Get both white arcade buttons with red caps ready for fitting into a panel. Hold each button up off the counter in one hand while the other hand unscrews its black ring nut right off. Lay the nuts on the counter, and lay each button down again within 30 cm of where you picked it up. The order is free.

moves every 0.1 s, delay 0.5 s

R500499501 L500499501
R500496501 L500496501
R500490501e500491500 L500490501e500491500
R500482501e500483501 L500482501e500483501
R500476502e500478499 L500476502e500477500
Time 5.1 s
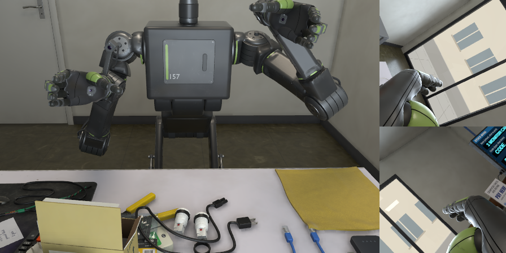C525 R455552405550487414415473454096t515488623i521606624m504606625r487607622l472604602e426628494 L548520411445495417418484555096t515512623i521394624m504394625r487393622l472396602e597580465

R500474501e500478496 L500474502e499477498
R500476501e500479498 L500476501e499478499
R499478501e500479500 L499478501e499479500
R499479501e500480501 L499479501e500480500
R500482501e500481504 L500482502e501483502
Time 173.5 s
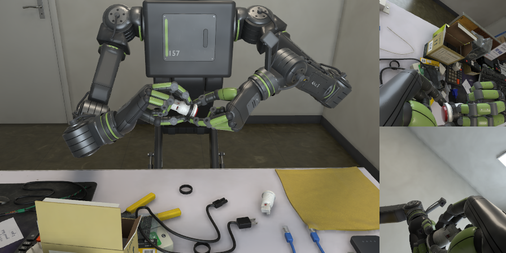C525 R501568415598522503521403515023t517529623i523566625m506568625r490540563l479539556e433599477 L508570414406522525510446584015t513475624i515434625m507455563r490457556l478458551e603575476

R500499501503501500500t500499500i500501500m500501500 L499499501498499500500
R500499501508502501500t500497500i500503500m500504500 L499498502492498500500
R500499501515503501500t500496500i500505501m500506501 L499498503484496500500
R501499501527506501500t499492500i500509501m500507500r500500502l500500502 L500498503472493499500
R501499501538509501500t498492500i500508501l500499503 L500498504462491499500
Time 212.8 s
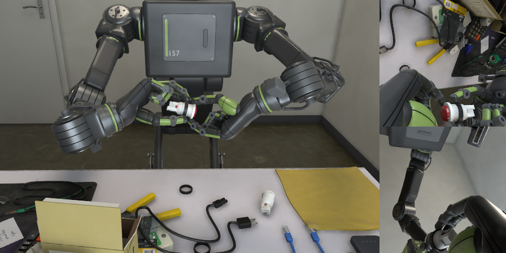C525 R500567415597522504512434574030t516522624i524568625m506568625r490541556l478542551e433584463 L507570414411496544519406529015t515475624i516434625m507455563r490457556l478458551e593567466

R499499501549512501500r500500504l501500502 L499496506450489500500
R499499500547512501500t499500500 L499496506453490500500e496543532
R500499501544511501500r500500502l500500502 L499497505455490500500
R501498502541510501500l500500502 L499499504458490500500
R500498501527507500500 L500500504472493500500t504475492
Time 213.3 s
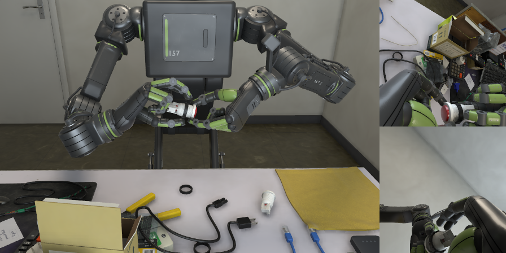C525 R500567415597523504523403500042t516518624i524575625m506576625r490540563l478540556e422598480 L508570414405526517504458591015t515475624i516434625m507455563r490457556l478458551e607574480

R499499501510503500500
hold
R501499500500500500500 L500500499500500501500
hold
R500499502
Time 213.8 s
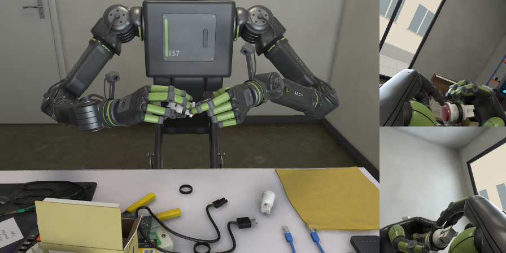C525 R500567416597523504518436425042t515518624i524575625m506575625r490540566l478540559e400589486 L507569415406526476488539591015t515475624i516434625m507455563r490457556l478458551e601596496

Rt500504500i500497500m500496500
R499499501499500500500t500505500i500495500m500495500 L500499501501500500500
R499499500497500500500t500505500i500495500m500495500 L500499500502500500500
R500500501492498500500t500504500i500495500m500495500 L500499500508501500500
R500500501484496500500t500504500 L500499500516503500500
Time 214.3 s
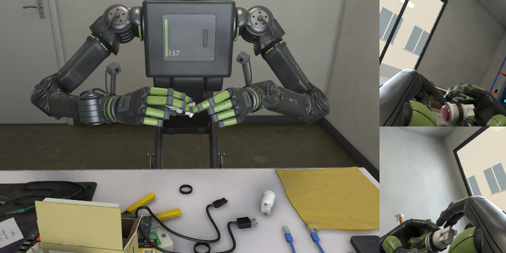C525 R500567415598522504516440422042t515518624i524575625m506575625r490540566l478540559e400588486 L507569415407524474486543589015t516475624i516434625m507455563r490457556l478458551e600597497

R500500501472494500500t500505499m500497499r500500499e536528500 L500499498528507501500
R501500501461491499500t501515496i499494498m500494497r500500497l501500498 L501500497539509501500
R501500500455489499500t502522493i498489497m499490496 L502501496545510500500e509458468
R500499501453489498500t502519494i498490497r500500497l501500497 L502501496547511500500e492474470
R499498502451488498500t502519495i499489498m500490497r500500497 L500501497549512500500e482482470
